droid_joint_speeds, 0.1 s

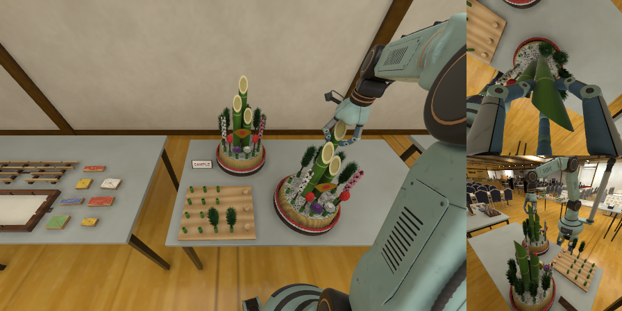R joints 29 16 91 5 65 64, 451 -231 408, 8 0 -100, -9 -100 -1, 36, tips 0 -24 146, 24 14 146, -23 14 146. Torso joints 305. Base. Camera 49 197 817, 67 -11 -73, -16 -99 0

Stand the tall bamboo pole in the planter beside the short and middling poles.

[0.00, 0.00, 0.00, 0.00, 0.00, 0.00, 0.84, 0.000, -0.123, 0.051, 0.178, 0.089, 0.085, -0.160, 0.084, 0.076, 0.000, 0.000, 0.000, 0.00]
